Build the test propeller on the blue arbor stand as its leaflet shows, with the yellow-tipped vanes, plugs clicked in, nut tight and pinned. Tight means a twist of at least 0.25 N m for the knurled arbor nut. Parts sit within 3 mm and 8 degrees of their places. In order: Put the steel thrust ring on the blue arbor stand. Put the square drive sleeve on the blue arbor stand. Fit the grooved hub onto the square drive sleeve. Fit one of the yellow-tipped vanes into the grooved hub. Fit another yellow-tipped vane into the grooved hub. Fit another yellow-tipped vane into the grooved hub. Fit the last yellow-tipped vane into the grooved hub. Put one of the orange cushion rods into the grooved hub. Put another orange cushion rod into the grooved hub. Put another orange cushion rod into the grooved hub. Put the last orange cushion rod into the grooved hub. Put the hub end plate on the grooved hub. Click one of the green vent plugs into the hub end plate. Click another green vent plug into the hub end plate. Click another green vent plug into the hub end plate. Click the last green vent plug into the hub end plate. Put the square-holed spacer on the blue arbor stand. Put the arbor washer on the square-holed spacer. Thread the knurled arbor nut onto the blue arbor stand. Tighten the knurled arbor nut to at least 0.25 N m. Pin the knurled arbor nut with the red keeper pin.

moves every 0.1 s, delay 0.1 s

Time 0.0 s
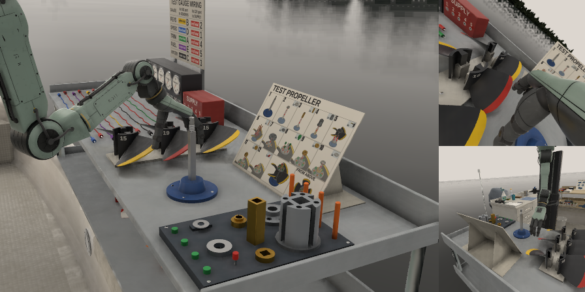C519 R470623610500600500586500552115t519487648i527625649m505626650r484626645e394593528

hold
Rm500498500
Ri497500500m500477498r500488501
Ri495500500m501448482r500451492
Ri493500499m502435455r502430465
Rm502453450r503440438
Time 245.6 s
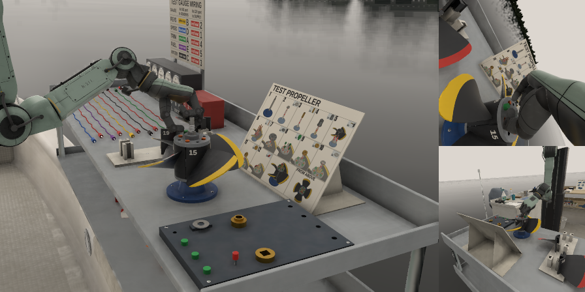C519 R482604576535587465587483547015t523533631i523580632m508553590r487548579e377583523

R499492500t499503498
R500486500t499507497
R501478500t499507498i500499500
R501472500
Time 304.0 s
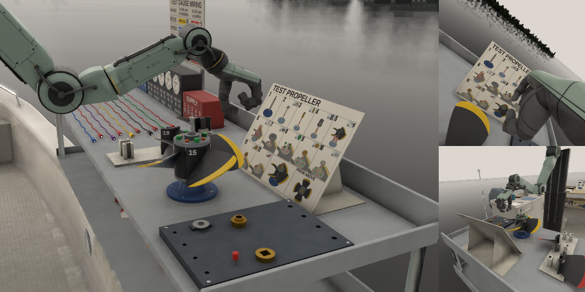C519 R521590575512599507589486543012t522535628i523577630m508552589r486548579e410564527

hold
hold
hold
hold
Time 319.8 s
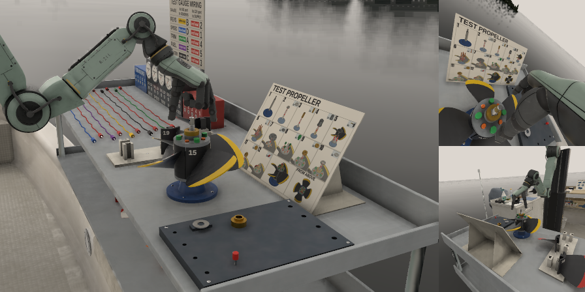C519 R486589561503600502598497480064t520500650i520612651m508553589r486548580e388576527

R504523469503509499500t499507499i499492499
R504523469503509499500t500508499i500490496
R503522469502509499500t500509495i500490490
R503522469502510499500t501510488i502490486
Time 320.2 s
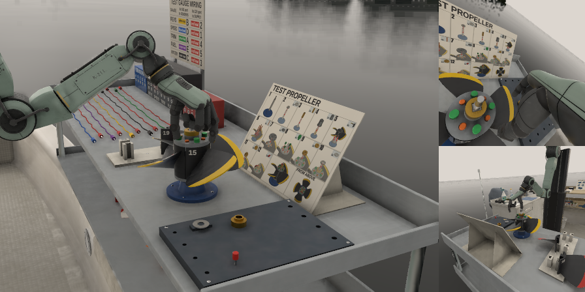C519 R488599548505600506594498467051t519508649i519602649m508553589r486548580e383579521

R503523469502510499500t502511484i501496492
R503522470502509498500t501506489i501497492
R503522470502509498500t501504491i501497494
R503522469502509498500t500501496i501498495
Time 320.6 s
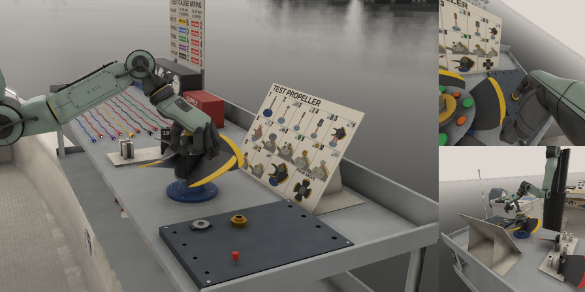C519 R490609534507599509589498454033t521521634i521593636m508553589r486548580e378581516

R504522469502509498500t500501497
R503523469502509498500t501500500
R503522469502509498500t501500500
R503522470502509498500t500500499
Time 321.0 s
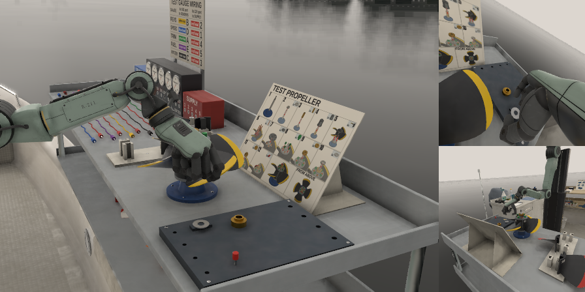C519 R491619521511599512581498442031t522522630i522591631m508553589r486548580e375582513

R503525472502509498500t499500500
R502528475502508498500
R501530484501505499500
R501530493500503499500
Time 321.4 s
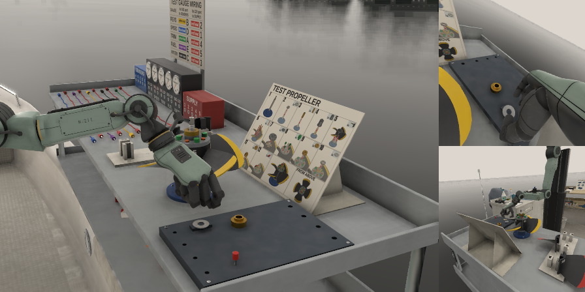C519 R493630508515598514573499432031t522522630i522591631m508553589r486548580e374582511

R500524498
R500517500
R500511500
R500507500
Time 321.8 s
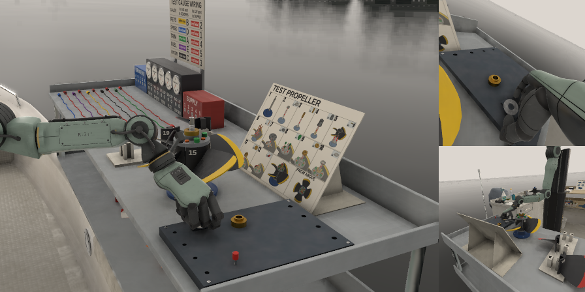C519 R493641506516598514572499430031t521522630i522591631m508553589r486548580e374582511

hold
R500501500
hold
R500501500
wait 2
R501502500
R501503500499499500500
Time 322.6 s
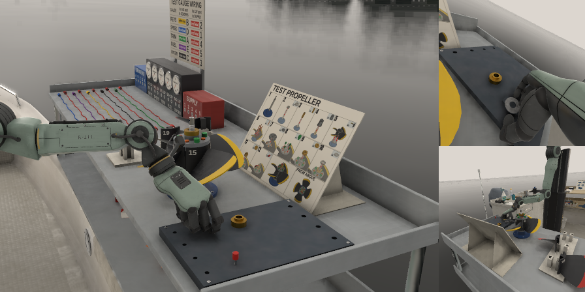C519 R493643506516598514571498430031t521522629i522591631m508553589r486548580e374582511

R501503500t501500500
hold
hold
Rt500503500i500496499
Rt500505500i500495499
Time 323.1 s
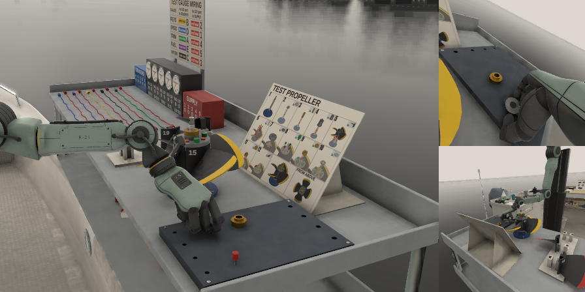C519 R493643506516598514572498431030t522523629i522590631m508553589r486548580e374582511

Rt500504500
Rt500504500i500495500
Rt500504500i500495500
Ri501495500
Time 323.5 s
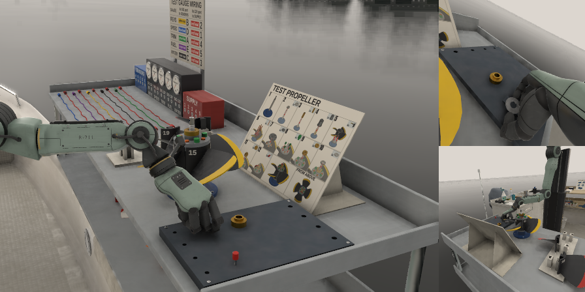C519 R493643506516598514572498431023t522527628i522584630m508553589r486548580e374582511

Rt500499500i500499500
Rt500501500i500498499m500500499r500500499
Rt500503499i500496498m500500496r500500496
Ri501496498
R500498500t500505499i501495498m500500496r500500496
